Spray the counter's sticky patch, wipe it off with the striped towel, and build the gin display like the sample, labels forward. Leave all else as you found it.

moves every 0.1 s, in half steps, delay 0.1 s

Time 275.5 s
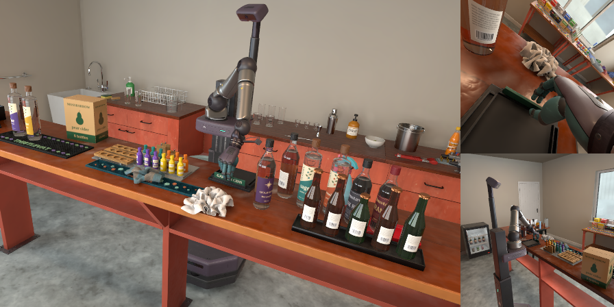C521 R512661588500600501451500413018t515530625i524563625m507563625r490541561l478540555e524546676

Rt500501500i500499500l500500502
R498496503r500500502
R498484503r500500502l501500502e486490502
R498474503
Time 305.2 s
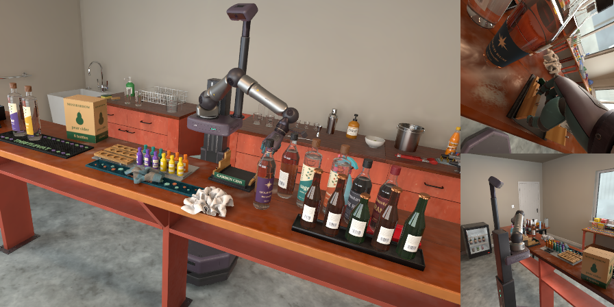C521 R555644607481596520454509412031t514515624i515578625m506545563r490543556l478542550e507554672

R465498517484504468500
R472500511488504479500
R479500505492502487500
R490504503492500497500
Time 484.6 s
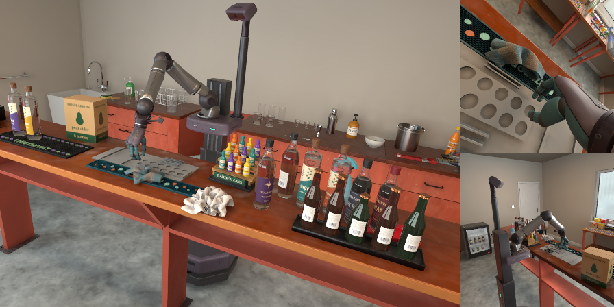C521 R403656618510597524463526411027t515525625i524568626m507568626r490540566l479539559e412551706

hold
hold
R500516503
R502534504
R502552504
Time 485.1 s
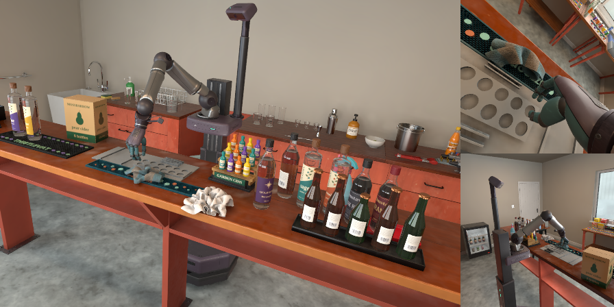C521 R403658618510597524463526411027t515525625i524568626m507568626r490540566l479539559e412552706

R504556505
R505542516
R510524527500502500500
R513508539
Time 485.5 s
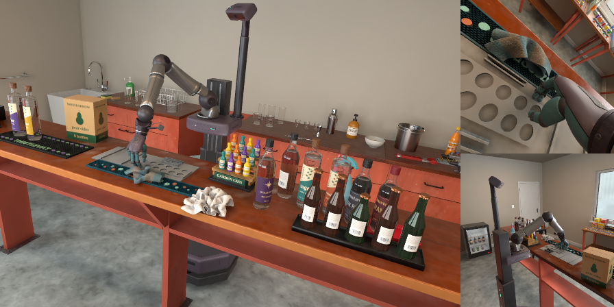C521 R404666620510597524463526411028t515525625i524568626m507568626r490540566l479539559e412553703

R514502545e505482521
R514502548
R514500545
R514500545
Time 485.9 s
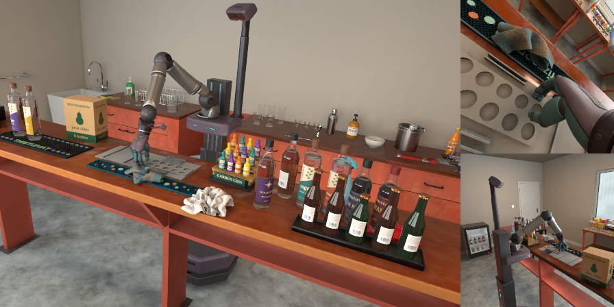C521 R406666627510597524462526411028t515525625i524568626m507569626r490540566l479539559e413550707

R514500545
R514500545m499499499
R514500542i500499499m499498499
R510500530
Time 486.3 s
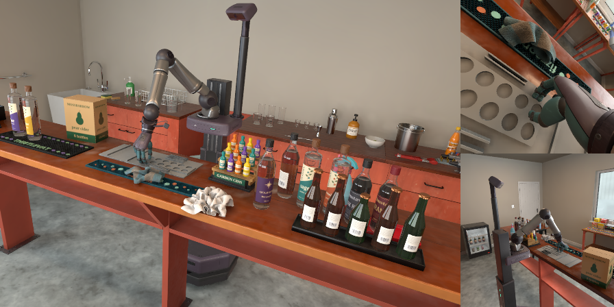C521 R408666634510597524462526411028t515525625i524568625m506568625r490540566l479539559e415546710

hold
Ri500499500
Rm501499500
hold
hold
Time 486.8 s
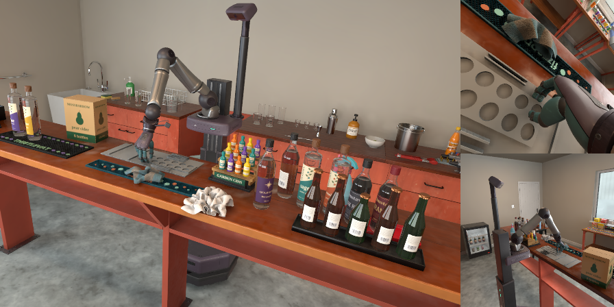C521 R408666635510597524462526411027t515525625i524567625m506567625r490540566l479539559e416545710

R500478500t500489499i499512500m500513500
R500456500t500477500i500527500m500526500
R502422507497502500500i499525500m500525500
R509398519494502501500i500513500m500513500e527454567
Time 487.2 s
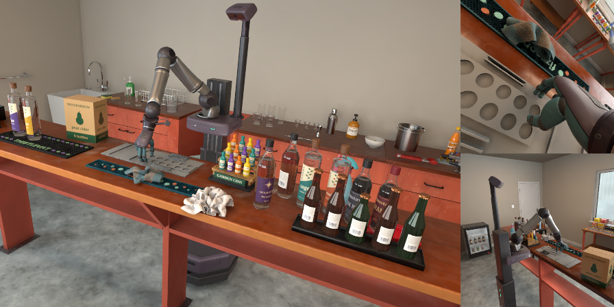C521 R408660635510597524462526411067t515507625i524590626m507589625r490540566l479539559e417543714

R514382532493500502500i500501500m500502500e542442585
R518376540492500504500e553440593
R520374547492500504500e565440597
R520374547490500503500e572444598
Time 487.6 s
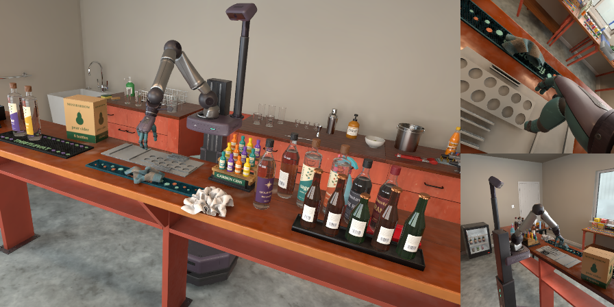C521 R411641641508598519461521410074t515502625i523591626m507591625r490540566l479539559e425533728

R520376547490500503500e577450594
R520384544490500503500e578460587
R517404537493500502500e566470569
R514426528496500502500e551482552
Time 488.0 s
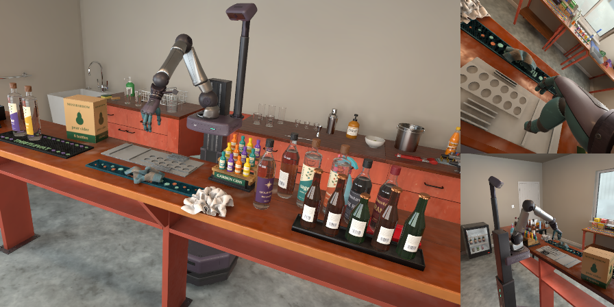C521 R413621648506599513461515409074t515502625i524591626m507591625r490540566l479539559e438525743

R508456516e530490530
R504478508
hold
hold
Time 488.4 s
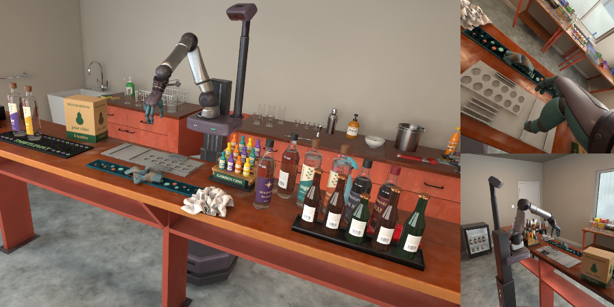C521 R415616650506599513460514409074t515502625i524591626m507591625r490540566l479539559e442524747

hold
hold
hold
hold
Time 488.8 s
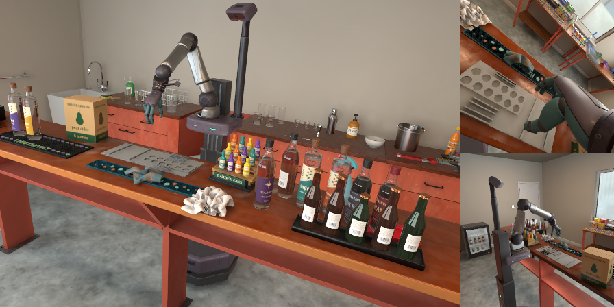C521 R414616650506599513461514409074t515502625i524591626m507591625r490540566l479539559e442524747

hold
hold
hold
hold
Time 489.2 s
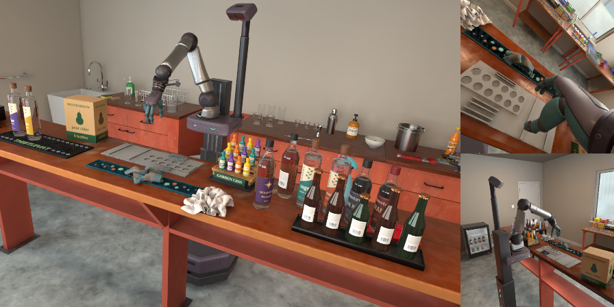C521 R414616650506599513461514409074t515502625i524591626m507591625r490540566l479539559e442524747

done
